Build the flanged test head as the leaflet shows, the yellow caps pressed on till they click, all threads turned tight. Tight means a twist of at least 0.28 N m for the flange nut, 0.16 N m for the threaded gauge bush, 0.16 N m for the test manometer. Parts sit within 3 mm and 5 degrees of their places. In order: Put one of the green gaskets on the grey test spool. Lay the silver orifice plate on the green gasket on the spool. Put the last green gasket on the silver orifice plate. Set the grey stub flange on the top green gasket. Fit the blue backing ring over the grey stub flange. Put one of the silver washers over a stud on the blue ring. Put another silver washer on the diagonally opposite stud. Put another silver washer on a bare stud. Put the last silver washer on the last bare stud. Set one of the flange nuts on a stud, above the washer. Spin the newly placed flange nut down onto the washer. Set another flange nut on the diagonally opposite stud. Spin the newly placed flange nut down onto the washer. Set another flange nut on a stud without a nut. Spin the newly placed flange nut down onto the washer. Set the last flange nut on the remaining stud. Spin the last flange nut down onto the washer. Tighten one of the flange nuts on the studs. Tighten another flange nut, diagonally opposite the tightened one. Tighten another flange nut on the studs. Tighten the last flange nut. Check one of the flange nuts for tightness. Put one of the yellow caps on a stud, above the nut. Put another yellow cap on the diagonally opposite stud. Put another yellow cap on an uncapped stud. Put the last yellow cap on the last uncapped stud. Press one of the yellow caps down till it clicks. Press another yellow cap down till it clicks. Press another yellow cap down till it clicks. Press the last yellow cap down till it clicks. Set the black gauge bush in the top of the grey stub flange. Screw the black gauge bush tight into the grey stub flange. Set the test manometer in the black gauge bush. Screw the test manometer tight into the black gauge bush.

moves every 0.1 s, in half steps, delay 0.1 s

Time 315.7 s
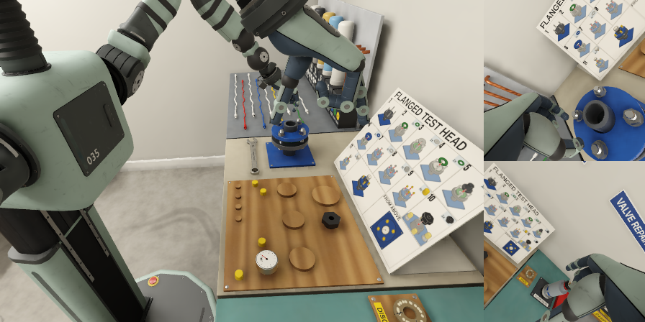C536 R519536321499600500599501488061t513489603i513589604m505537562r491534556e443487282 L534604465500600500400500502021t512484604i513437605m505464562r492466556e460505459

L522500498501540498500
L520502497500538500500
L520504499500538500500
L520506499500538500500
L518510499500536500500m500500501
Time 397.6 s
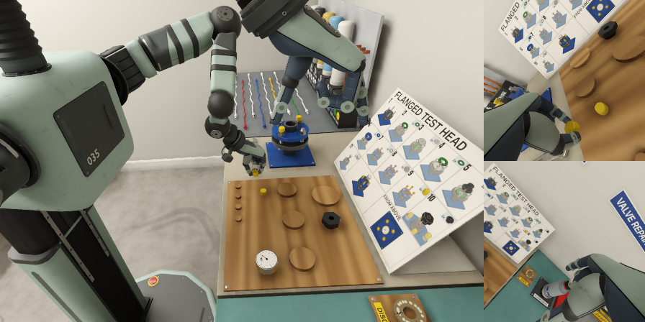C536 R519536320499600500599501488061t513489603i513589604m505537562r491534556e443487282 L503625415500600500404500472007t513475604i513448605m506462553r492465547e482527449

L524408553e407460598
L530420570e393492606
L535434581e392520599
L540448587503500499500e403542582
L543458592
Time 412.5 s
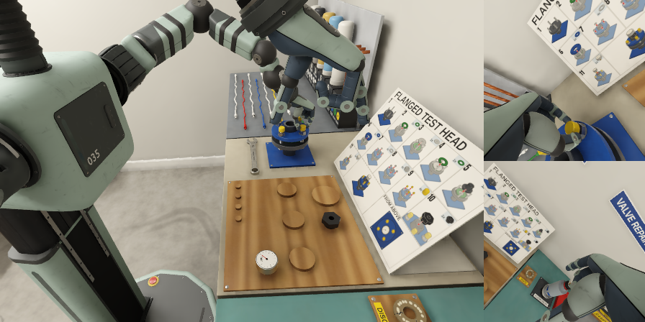C536 R519536321499600500599501488061t513489603i513589604m505537562r491534556e443487282 L543611447500600500404500472010t513477604i513446605m505462553r492465547e466527468

Lt500504500i500497500
Lt500503500
Lt500502500i500497500m500500502r500501502
Li500498500m500501505r500501504
Lm500502506r500501506
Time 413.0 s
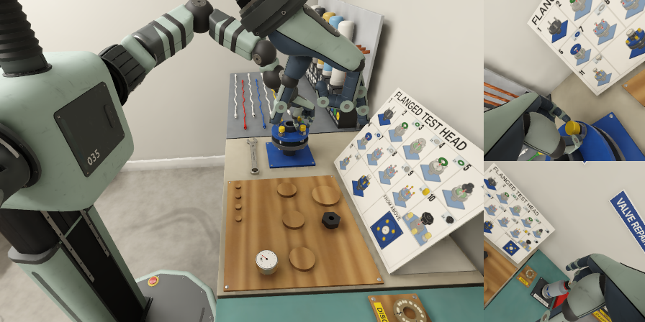C536 R519536321499600500599501488061t513489603i513589604m505537562r491534556e443487282 L543611447500600500404500472015t513480604i513443605m505462554r492465548e466527468

Lm500501506
Lm500500504r500501504
Lm500499503r500500503
Lm500500502
L499490497
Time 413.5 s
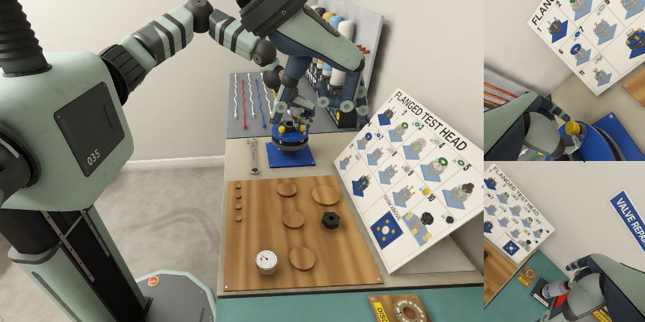C536 R519536321499600500599501488061t513489603i513589604m505537562r491534556e443487282 L543611447500600500404500472015t513480604i513442606m505464561r492466555e466527468

L499474497m500500501
L496462499
L496460499
L496470499
L498484499
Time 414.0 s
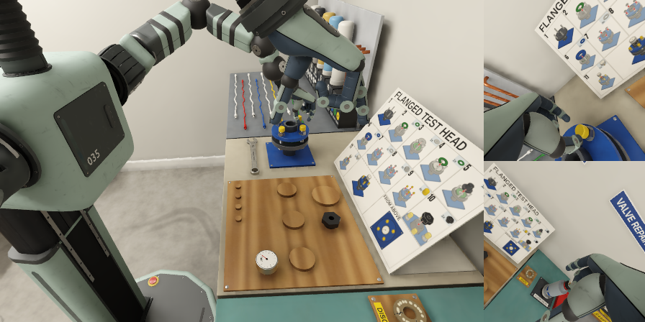C536 R519536321499600500599501488061t513489603i513589604m505537562r491534556e443487282 L543603447500600500404500472015t513480604i513442606m505464562r492466555e464524468

hold
hold
hold
Lt503499501i500497500m500500501
Lt523487498i500484500m499500512r500501506
Lt540471488i502458492m497475538r499494528
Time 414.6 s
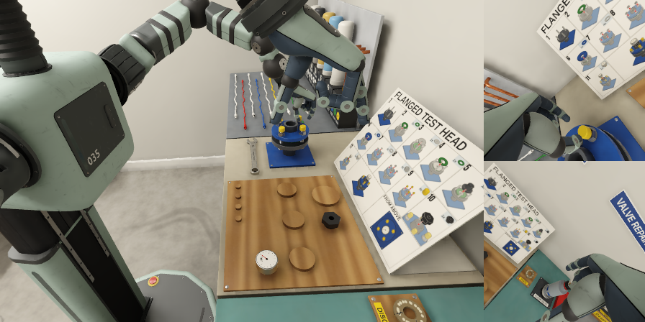C536 R519536321499600500599501488061t513489603i513589604m505537562r491534556e443487282 L543603447500600500404500472015t515480605i513440606m505464563r492466555e464524468

Lt540455473i506447481m496431537r496459545
Lt520448463i507457479m499414514r494421528
Lt498456466i507478485m501431491r495418500
Li505492493r497446481
Lt494491493i502501501m501492494r499479485
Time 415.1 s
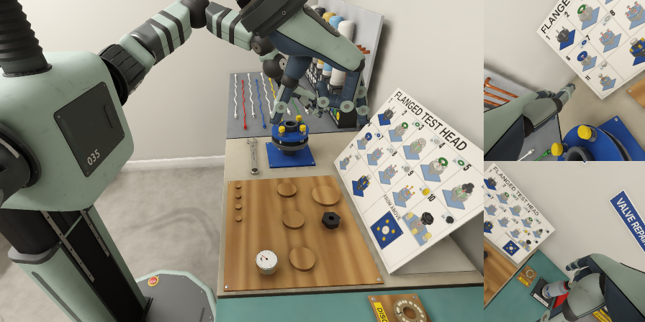C536 R519536321499600500599501488061t513489603i513589604m505537562r491534556e443487282 L543603447500600500404500472025t556420567i520384586m503380594r486390592e464524468

Lt496504504i496519514m499517510r500501501
Lt494517511i492547523m499560511r501537518
Lt485529511i493566517m501579487r504576505
Lt475538502i497557507m502566464r506577472
Lt476533495i500534499m504533463r505551457
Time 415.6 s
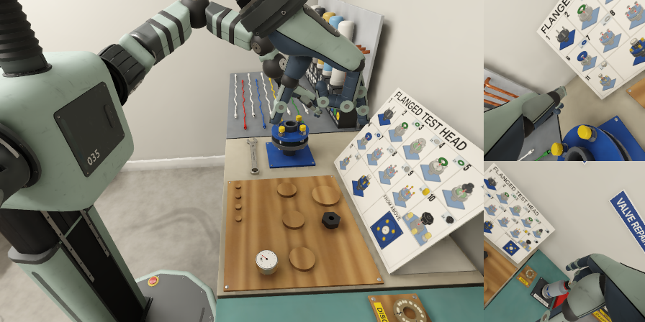C536 R519536321499600500599501488061t513489603i513589604m505537562r491534556e443487282 L543603447500600500404500472000t540433574i513435608m501445595r487434599e464524468

Lt483523496m502508479r503517467
Lt490512498i500506498m500502494
Lt495504498i500503499m500501495r500501495
L498504499t498502498m500501497r500500496
L498514499t498501498i500501500r500500497
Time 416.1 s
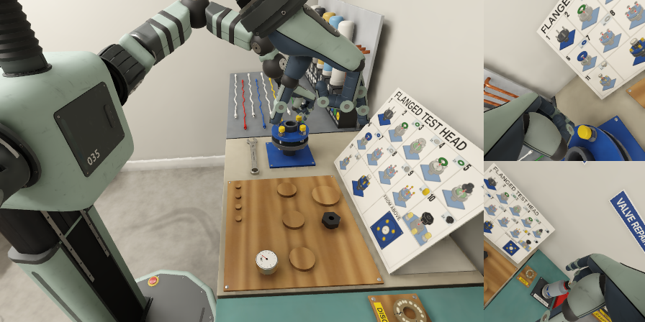C536 R519536321499600500599501488061t513489603i513589604m505537562r491534556e443487282 L543603447500600500404500472000t519462569i514458605m505463564r492466558e464524468

L496522500
L496524500
L496520500
L497512501i500501500
L495510502
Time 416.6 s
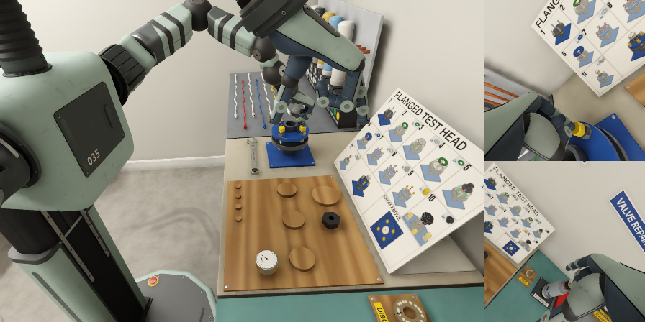C536 R519536321499600500599501488061t513489603i513589604m505537562r491534556e443487282 L543608448501600500404501472000t517463568i514460605m505463563r492466555e465526468

L492514503
L492516503
hold
L490514503i500499500
hold
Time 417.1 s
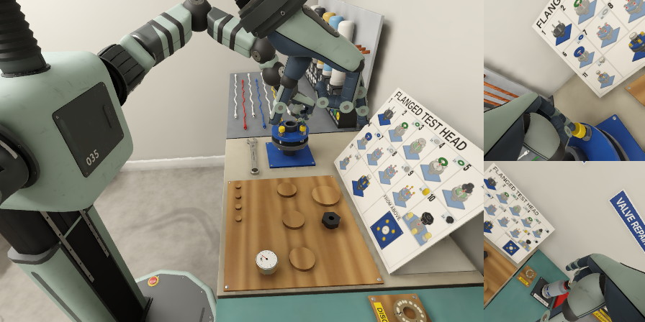C536 R519536320499600500599501488061t513489603i513589604m505537562r491534556e443487282 L543608448502600500404501472000t517463568i515461604m505463563r492466555e464526468

hold
hold
L488518502
L488520504
L486524503
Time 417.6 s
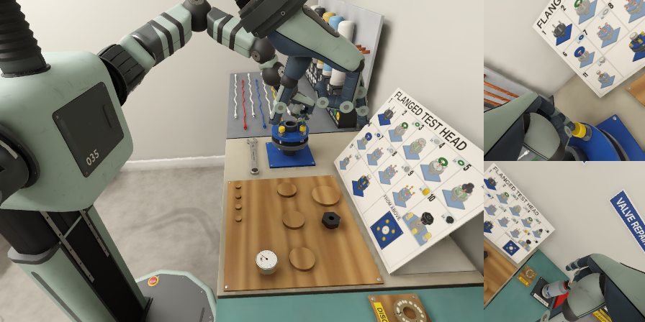C536 R519536320500600500599501488061t513489603i513589604m505537562r491534556e443487282 L543608448502600500404502472000t517463568i515460604m505463563r492466555e464526468

L485526505e502516505
hold
hold
hold
hold
L483532506
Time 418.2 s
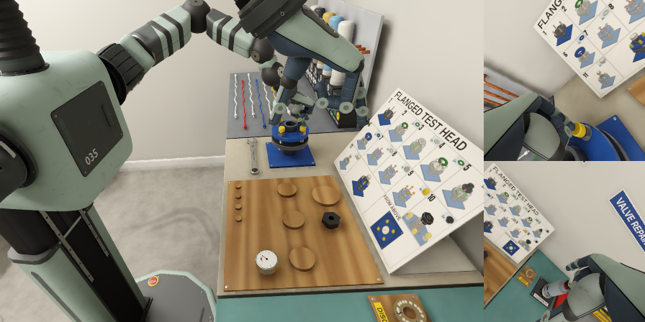C536 R519536320500600500599501488061t513489603i513589604m505537562r491534556e443487282 L543608448503600500404503472000t517463568i515460604m505463563r492466555e464527469

L481536505
Li499500500
L480536507i500501500
Li500502499
Li500504499
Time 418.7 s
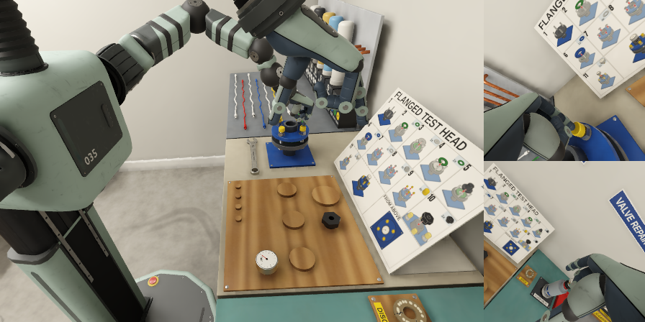C536 R519536320500600500599500488061t513489603i513589604m505537562r491534556e443487282 L543608448504600500404504472000t517463568i514459605m505463563r492466555e463528470

L483536506i501504498
L485528505i501505498
L490518503i501504498
L494508500
L494496498
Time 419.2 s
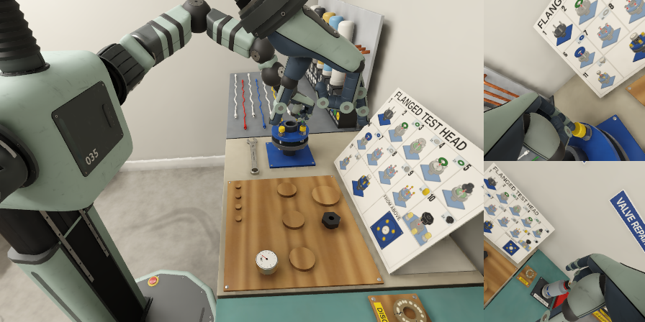C536 R519536321499600500599501488061t513489603i513589604m505537562r491534556e443487282 L543608448502600500404501472000t517463568i515461604m505463563r492466555e464527469

L495486496i501505498
L497474497
Li499499501
L496492499i499497502
hold
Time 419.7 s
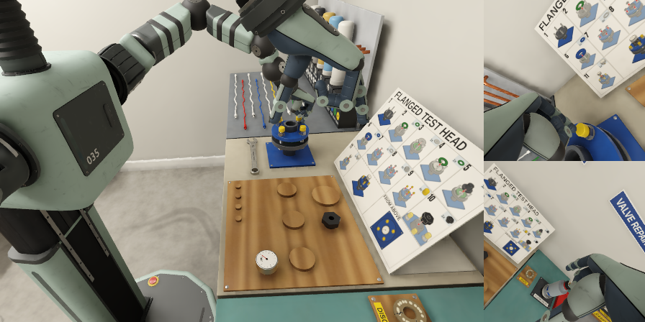C536 R519536321500600500599501488061t513489603i513589604m505537562r491534556e443487282 L543605448500600500404500472000t517463568i515463604m505463563r492466555e464525469

L498498499i500497501
L498498499i500498501
L496498509500504500500i500499500
L497496523500510500500i500499500
L498498538501518498500
